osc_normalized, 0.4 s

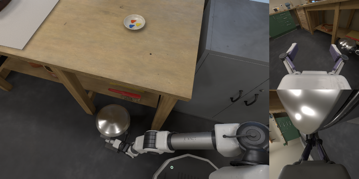R 650 -194 346, 85 -15 -50, -49 8 -87, 0. L 579 323 849, 79 -59 -17, -61 -76 -22, 96. Camera 421 -56 1528, 12 -43 -89, -96 -27 0

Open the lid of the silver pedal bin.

[0.008, -0.062, 0.296, -0.016, -0.007, -0.118, 1.00, 0.000, 0.000, 0.000, 0.000, 0.000, 0.000, -1.00]
